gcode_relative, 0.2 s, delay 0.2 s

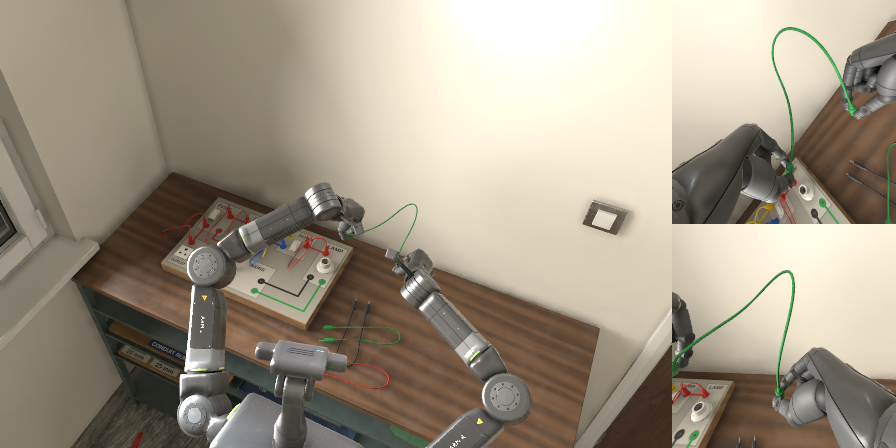R 627 -18 1077, 23 58 -78, 97 -23 11, 1, tips 15 35 124, 16 56 125, 6 45 62, -10 42 56, -22 42 51. L 626 133 1130, 1 9 -100, -96 27 1, 1, tips 13 -34 124, 17 -56 125, 7 -45 62, -10 -43 56, -22 -41 51. Base. Camera -385 -311 2364, 61 29 -74, 45 -90 2

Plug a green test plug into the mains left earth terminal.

T1 G91 G1 X-0.4 Y1.8 Z0.3 A-0.2 B0.0 C0.0 S0.0
T2 G91 G1 X-0.4 Y1.9 Z0.0 A-0.1 B0.0 C0.0 S0.0
M100 (base) -4.7 40.8 1.2
